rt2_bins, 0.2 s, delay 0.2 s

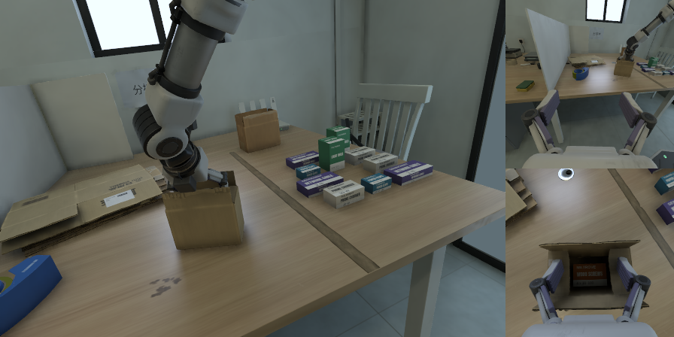R 720 -372 119, 22 -58 -78, -94 -35 0, 87. L 609 355 256, 57 -82 -7, -82 -57 0, 96. Camera 385 55 369, 40 -83 -38, -91 -38 -13

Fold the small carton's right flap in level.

0 128 128 128 128 128 128 24 128 128 128 128 128 128 0
